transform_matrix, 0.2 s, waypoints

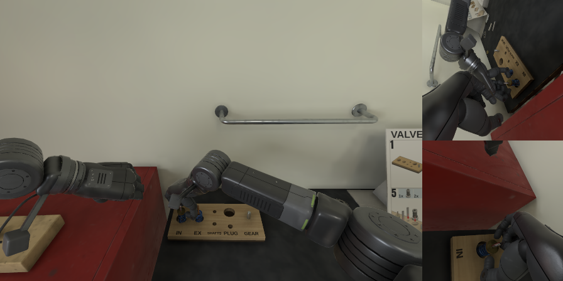R 545 168 43, 0 0 -100, 49 87 0, 20, tips 16 22 107, 17 71 108, 6 44 74, -10 42 64, -21 39 58. L 470 264 167, 56 12 -82, -21 98 0, 9, tips 15 -30 124, 15 -64 126, 7 -44 74, -10 -40 66, -21 -39 60. Base. Head 9 20. Camera 164 17 502, 87 14 -48, 15 -99 -2
right matrix: -0.875 0.485 0.001 0.545 0.485 0.875 0.001 0.168 -0.001 0.001 -1.000 0.043; gripper: 0.020; thumb: 0.016 0.022 0.107; index: 0.017 0.071 0.108; middle: 0.006 0.044 0.074; ring: -0.010 0.042 0.064; little: -0.021 0.039 0.058
left matrix: -0.802 -0.208 0.561 0.470 -0.169 0.978 0.121 0.264 -0.573 0.002 -0.819 0.167; gripper: 0.009; thumb: 0.015 -0.030 0.124; index: 0.015 -0.064 0.126; middle: 0.007 -0.044 0.074; ring: -0.010 -0.040 0.066; little: -0.021 -0.039 0.060
base: 0.000 0.000 0.000
head: 0.148 0.351

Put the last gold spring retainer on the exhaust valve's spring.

right matrix: -0.873 0.487 -0.005 0.545 0.487 0.873 0.002 0.168 0.005 -0.001 -1.000 0.058; gripper: 0.019; index: 0.017 0.070 0.108; ring: -0.010 0.040 0.066; little: -0.021 0.039 0.060
left matrix: -0.799 -0.216 0.560 0.470 -0.180 0.976 0.120 0.263 -0.573 -0.005 -0.819 0.168; index: 0.015 -0.065 0.125; middle: 0.007 -0.043 0.074
base: 0.000 0.000 0.001
head: 0.155 0.355
